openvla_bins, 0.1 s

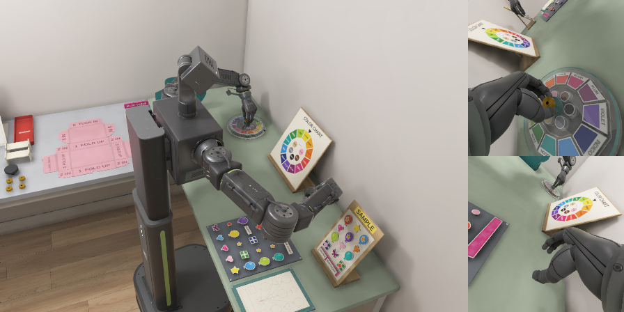R 293 191 1594, -5 77 63, -12 -63 76, 45, tips 12 11 105, 20 68 105, 5 68 105, -8 34 55, -18 33 50. L 66 -187 2149, -5 77 64, -49 -57 66, 17, tips 14 -25 104, 20 -54 105, 5 -55 105, -8 -36 47, -18 -35 43. Base. Camera 1265, 5 -77 -64

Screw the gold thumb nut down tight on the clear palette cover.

128 128 128 128 128 128 141 128 128 128 128 128 128 128 128 128 128 128 128 128 128 128 129 128 128 128 127 127 11 129 134 130 128 126 128 128 125 129 128 128 128 128 128 128 128 128 128
